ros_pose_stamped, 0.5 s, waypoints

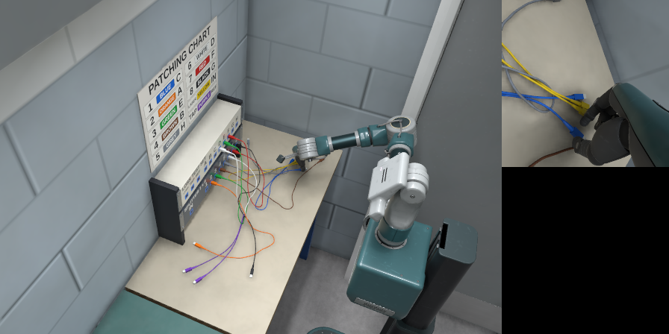R 412 -504 23, -21 -12 -97, 59 -81 -3, 8, tips 15 31 124, 15 63 126, 7 44 74, -10 40 66, -22 39 60. Base. Camera 146 774 1345, 25 -65 -72, -92 -39 4
pose: {position: {x: 0.4121, y: -0.5040, z: 0.0232}, orientation: {x: 0.943, y: 0.310, z: -0.118, w: 0.025}}
gripper: {position: 0.0076}
thumb: {thumb_x: 0.0150, thumb_y: 0.0308, thumb_z: 0.1243}
index: {index_x: 0.0153, index_y: 0.0632, index_z: 0.1256}
middle: {middle_x: 0.0065, middle_y: 0.0435, middle_z: 0.0741}
ring: {ring_x: -0.0097, ring_y: 0.0404, ring_z: 0.0655}
little: {little_x: -0.0216, little_y: 0.0389, little_z: 0.0598}
base: {forward: 0.0000, left: 0.0000, turn_left: 0.000}

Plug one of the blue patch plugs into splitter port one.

pose: {position: {x: 0.4118, y: -0.5040, z: 0.0140}, orientation: {x: 0.943, y: 0.310, z: -0.118, w: 0.025}}
thumb: {thumb_x: 0.0149, thumb_y: 0.0311, thumb_z: 0.1243}
index: {index_x: 0.0153, index_y: 0.0640, index_z: 0.1257}
middle: {middle_x: 0.0065, middle_y: 0.0429, middle_z: 0.0734}
ring: {ring_x: -0.0098, ring_y: 0.0404, ring_z: 0.0656}
little: {little_x: -0.0206, little_y: 0.0390, little_z: 0.0598}
base: {forward: 0.0001, left: 0.0000, turn_left: 0.000}
